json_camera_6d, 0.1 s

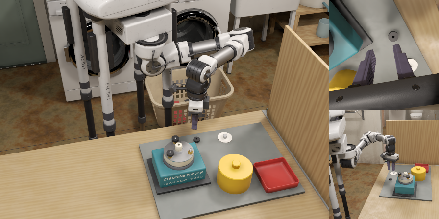R 108 46 1466, 0 77 64, 11 -64 76, 31. Base. Camera 1110, 0 -76 -65
{"arm": {"position": [0.108, 0.046, 1.466], "rotation": [-0.994, -0.070, 0.081, 0.107, -0.637, 0.763], "gripper": 0.031}, "base": [0.000, 0.000, 0.000]}

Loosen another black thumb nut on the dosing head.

{"arm": {"position": [0.085, 0.042, 1.420], "rotation": [-0.842, -0.350, 0.411, 0.540, -0.540, 0.646], "gripper": 0.031}, "base": [0.000, 0.000, 0.000]}
